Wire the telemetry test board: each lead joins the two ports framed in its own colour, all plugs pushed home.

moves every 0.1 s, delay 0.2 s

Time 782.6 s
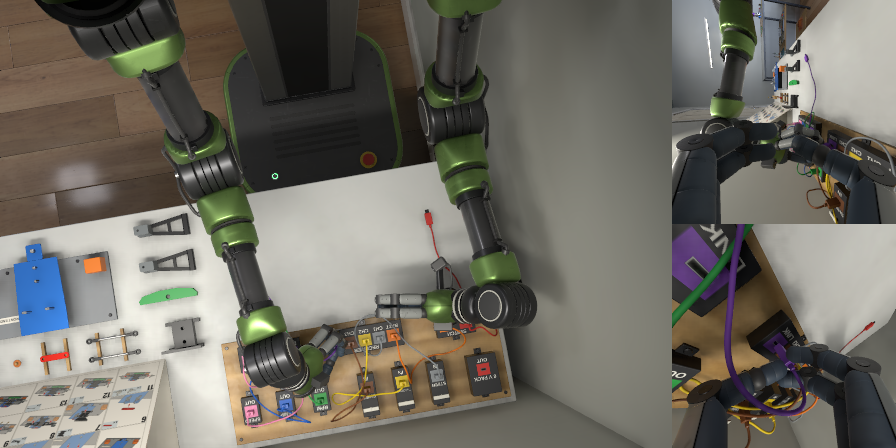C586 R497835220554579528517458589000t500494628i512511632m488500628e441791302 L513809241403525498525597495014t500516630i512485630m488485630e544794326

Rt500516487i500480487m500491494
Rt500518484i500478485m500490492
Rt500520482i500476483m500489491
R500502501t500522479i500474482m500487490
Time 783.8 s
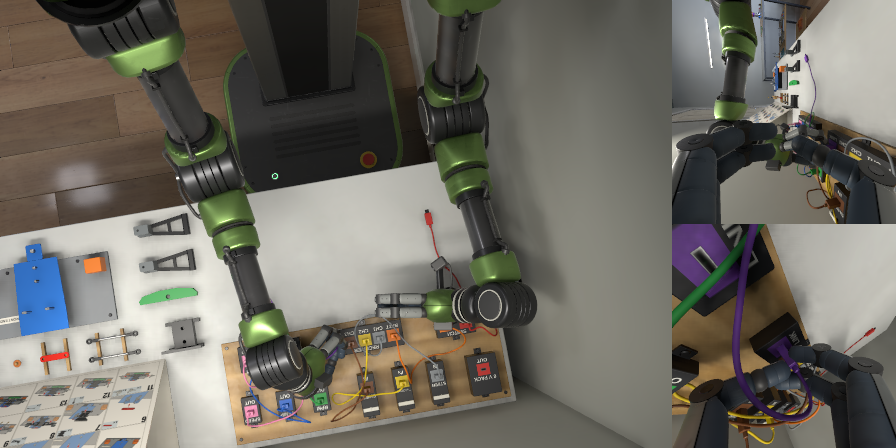C586 R498838220553580530512458590000t500498624i512513633m488496625e442791300 L513809241403525498525597495014t500516630i512485630m488485630e544794326

hold
R499509504 L490500498
R498509504 L480500497501500500500
R497508504 L472500496
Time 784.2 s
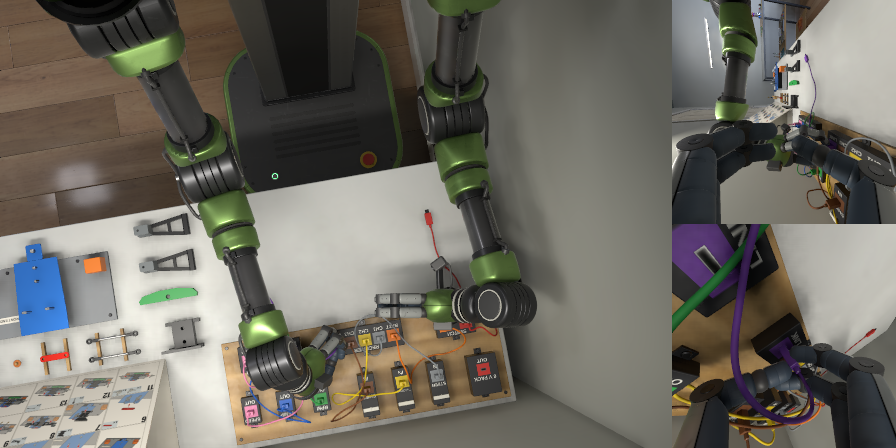C586 R498838220553580530512458590000t500498624i512514633m488496624e442790300 L513809241403525498525597495014t500516630i512485630m488485630e544794326

R495508503t500514490i500477487m500493496 L472500496
R496506503t500505497i500491497m500497499 L480499497
R496504503500502500500t500499500i500500501m500501500
Rt500498500i500501500m500502500
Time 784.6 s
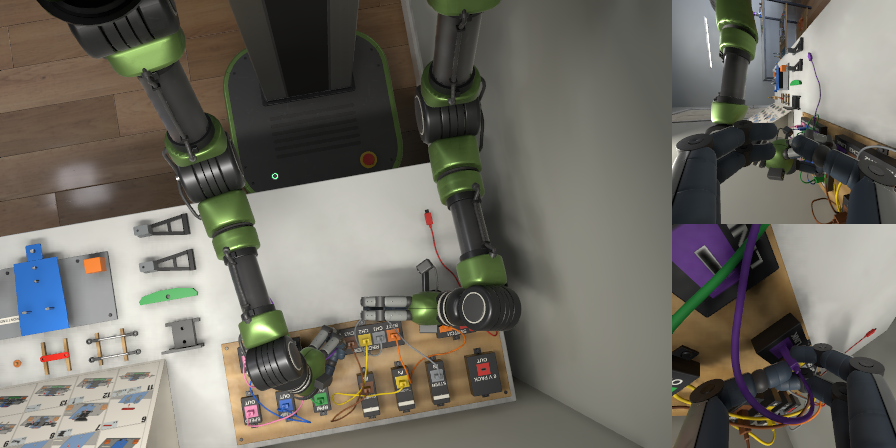C586 R498838220553579530512458590000t500498624i512514633m488496624e442790300 L506809240403525498525597496014t500516630i512485630m488485630e542794325

R497503503t500497499i500503499m500503500
R498502503t500496500i500503499m500504501
R498501503t500493503i500503498m500512504
R498499503t500492504i500501497m500515506
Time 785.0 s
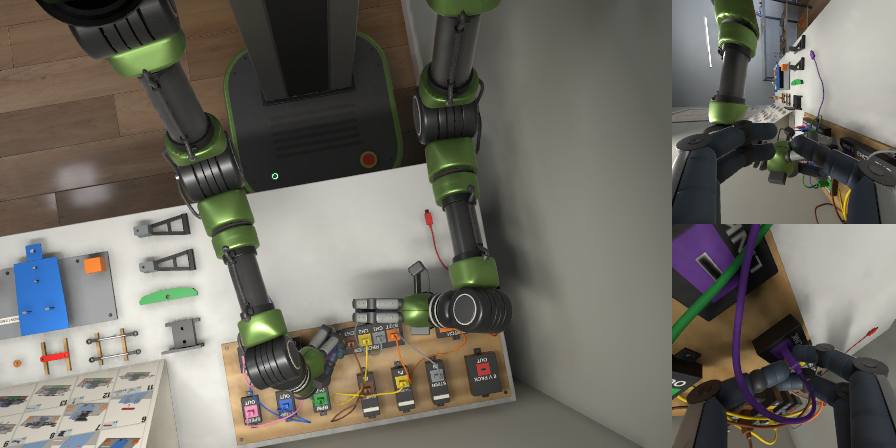C586 R497838219553579529513458590000t500496624i512516634m488498624e441791301 L503809239403525498525597496014t500516630i512485630m488485630e541794325

R498497504t500492505i500500498m500519508
R497492506t500494504i500499499m500518508
R495486508i500498499m500516507
R491475509t500498501m500513505
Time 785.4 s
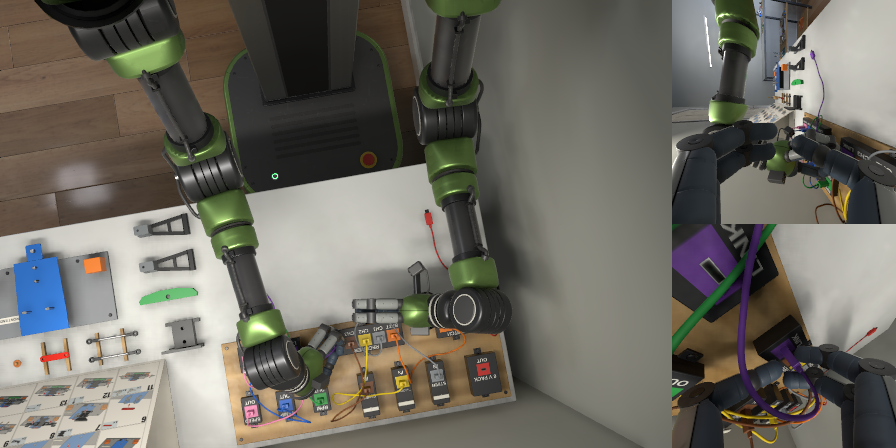C586 R497838219553579529514458590007t500489627i512519631m488507626e441791301 L503809239403525498525597496014t500516630i512485630m488485630e541794325

R488465509500501500500t500494501i500501500m500505501
R482458512500502502500t500495500i500501500m500498498
R477458516499503505500m500496498
R471466524498506508500m500496498
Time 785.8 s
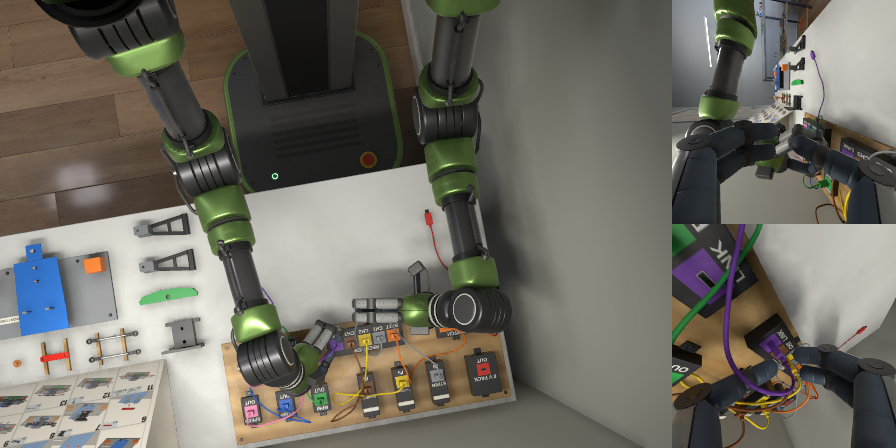C586 R494831222553580529514458590018t500485629i512517630m488523633e440792303 L503809239403525498525597496014t500516630i512485630m488485630e541794325

R465478531498508512500t500499500
R459492539497510514500
R455502542497511515500
R452508544497512515500
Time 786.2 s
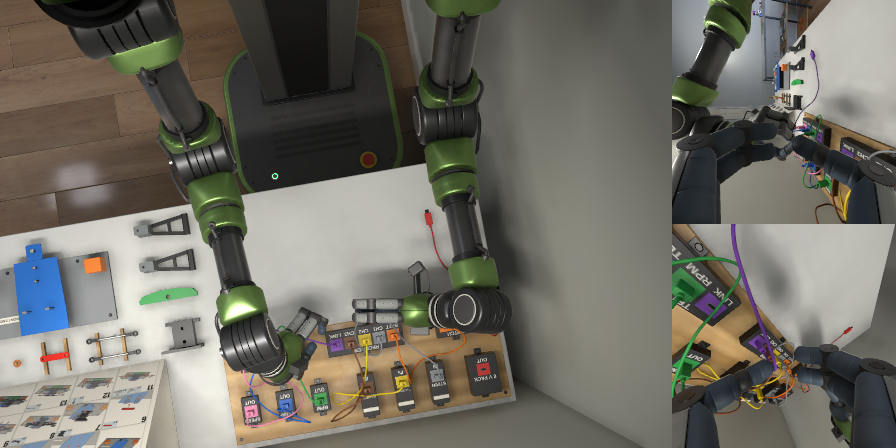C586 R485819228548584524523462590021t500481629i512518631m488519631e437795309 L503809239403525498525597496014t500516630i512485630m488485630e541794325

R452511544497512516500
R452511545497512516500
R452512545497511516500
R452511545497511516500
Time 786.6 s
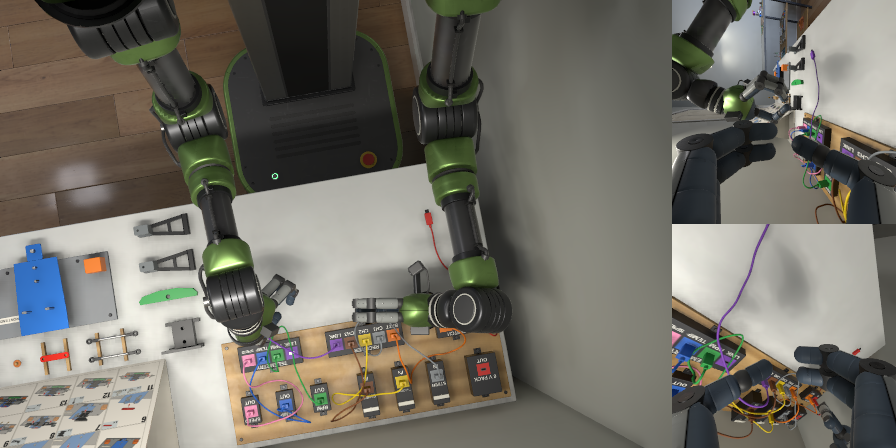C586 R469821242536592514541471587021t500480630i512518631m488519631e432799325 L503809239403525498525597496014t500516630i512485630m488485630e541794325

R453513544497511516500
R457518540496511516500
R462525535496511516500
R470532528497510515500
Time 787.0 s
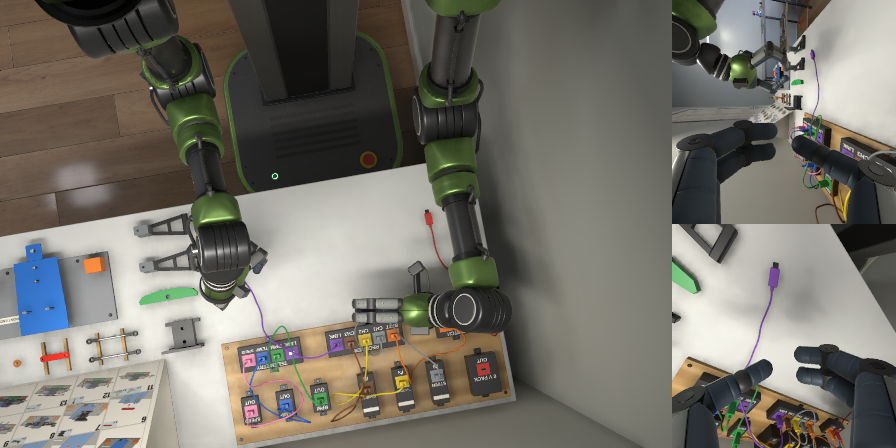C586 R453825257520598507556483581021t500480630i512518631m488519631e426800344 L503809239403525498525597496014t500516630i512485630m488485630e541794325

R478534521498509512500
R487526513498506508500
hold
L500500501
